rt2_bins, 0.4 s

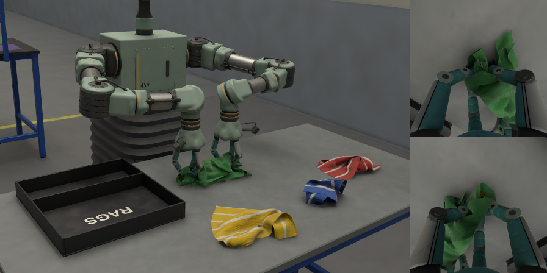R 444 -75 29, 1 1 -100, -100 0 -1, 6, tips 0 -17 142, 11 4 140, -2 3 139. L 441 77 30, 1 0 -100, 100 0 1, 20, tips 0 27 144, 10 -3 140, -2 -16 138. Base. Camera 1580 -873 655, -75 56 -34, 59 81 4

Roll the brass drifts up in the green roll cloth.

0 128 128 128 128 128 128 233 128 118 134 140 135 136 117 135 137 128 128 128 128 128 128 240 128 139 134 141 121 136 116 121 137 128 128 128
